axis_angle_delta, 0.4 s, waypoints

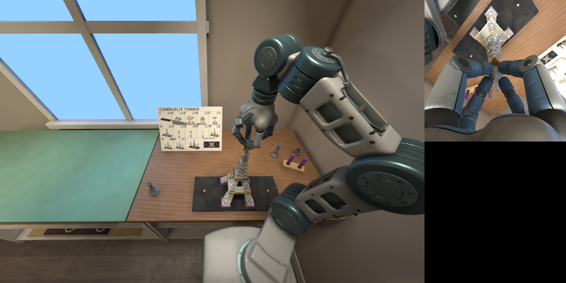R 368 35 411, 5 2 -100, 100 1 5, 19, tips 0 -18 156, 19 0 157, 0 20 157, -19 0 157. Base. Head 0 45. Camera 21 163 754, 71 0 -71, 0 -100 0

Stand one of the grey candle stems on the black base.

position: 0.0 0.0 0.2; rotation: 0.70 -0.72 0.01 0.7; gripper: 3.8; thumb: 0.0 -1.2 0.1; index: 1.0 0.0 0.0; middle: 0.0 0.9 0.0; ring: -1.0 0.0 0.1
base: 0.0 0.0 0.0
